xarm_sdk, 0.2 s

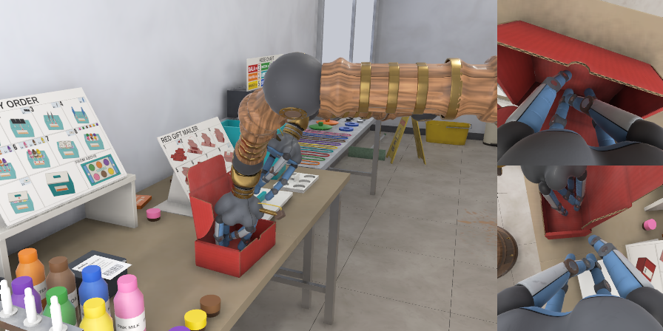R 787 -140 911, 29 53 -80, 66 -71 -24, 0, tips 0 27 160, 32 5 190, -1 34 189, -32 3 190. L 799 36 790, 23 -14 -96, -81 53 -26, 0, tips 0 -28 160, 31 -6 189, -1 -36 190, -31 -4 189. Base. Camera 265 1082 1377, 40 -87 -29, -91 -42 0
right.set_servo_cartesian([787.3, -140.4, 911.4, -163.4, -33.7, 33.5])
right.set_gripper_position(0)
right.move_thumb(0.0, 26.7, 160.5)
right.move_index(31.9, 5.0, 189.6)
right.move_middle(-0.6, 33.7, 189.0)
right.move_ring(-32.2, 3.2, 189.5)
left.set_servo_cartesian([798.8, 36.0, 790.0, -164.7, 0.4, -122.9])
left.set_gripper_position(0)
left.move_thumb(0.0, -28.2, 160.0)
left.move_index(31.4, -6.3, 189.0)
left.move_middle(-0.8, -36.5, 190.2)
left.move_ring(-31.1, -4.1, 189.1)
base.move(0.0, 0.0, 0.0)

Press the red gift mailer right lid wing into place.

right.set_servo_cartesian([792.5, -140.6, 910.3, -162.3, -33.8, 32.1])
right.move_thumb(0.0, 29.1, 159.4)
right.move_index(32.5, 4.9, 189.4)
right.move_middle(-0.6, 28.7, 188.5)
right.move_ring(-32.7, 3.0, 189.9)
left.set_servo_cartesian([797.4, 35.8, 777.6, -165.0, -0.1, -122.9])
left.move_thumb(0.0, -29.4, 158.8)
left.move_index(30.5, -5.0, 189.0)
left.move_middle(-0.7, -33.5, 189.7)
left.move_ring(-30.6, -3.7, 189.9)
base.move(-0.2, 0.0, 0.0)
